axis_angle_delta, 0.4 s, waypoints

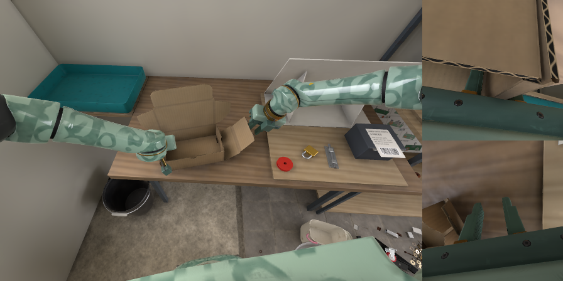R 548 -231 48, 21 29 -93, -15 -93 -32, 30. L 552 112 21, 58 3 -82, -5 100 1, 24. Base. Head -9 54. Camera 144 -12 585, 58 -9 -81, -15 -99 0

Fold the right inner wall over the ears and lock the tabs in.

right position: 0.3 3.5 2.4; rotation: 0.10 0.00 0.99 5.1
left position: 0.1 0.2 -0.7; rotation: 0.08 -1.00 -0.06 1.2
base: 0.0 0.0 0.0
